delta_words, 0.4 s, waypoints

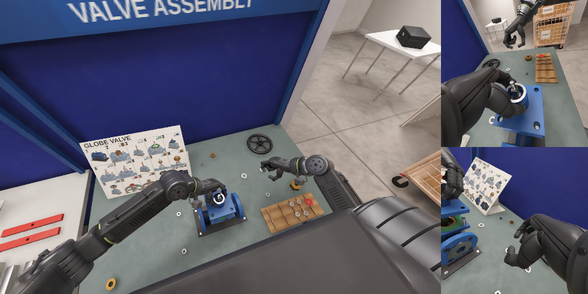R 187 602 312, -38 92 -13, -61 -14 78, 11, tips 15 23 91, 14 56 92, 5 37 62, -8 34 55, -18 33 50. L -6 594 205, 32 89 -32, -66 -3 -75, 34, tips 13 -15 104, 20 -61 105, 5 -62 105, -8 -36 47, -18 -35 42. Base. Head -18 53. Camera 803, 0 80 60, 100 0 0

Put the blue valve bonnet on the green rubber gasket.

R right 0 tipaway 0 open 1t500500500i500500500m500500500r500500500l500500500 L down 15 tipaway 0 close 15t506459481i498521493m499522491r500500500l500500500 B500500500
